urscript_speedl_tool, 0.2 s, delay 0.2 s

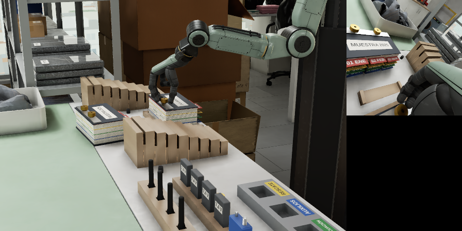R -34 473 1657, 1 100 0, -84 0 54, 30, tips 19 31 149, 31 80 150, 9 80 149, -13 49 79. Base. Camera 583, 0 31 95, 100 1 0

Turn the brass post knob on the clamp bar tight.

speedl(in_tool([-0.005, -0.003, -0.002, 0.02, -0.01, -1.11]), a=5)
rq_move(188)
set_thumb([0.000, 0.000, 0.000])
set_index([0.000, 0.000, 0.000])
set_middle([0.000, 0.000, 0.000])
set_ring([0.000, 0.000, 0.000])
set_base([0.000, 0.000, 0.00])
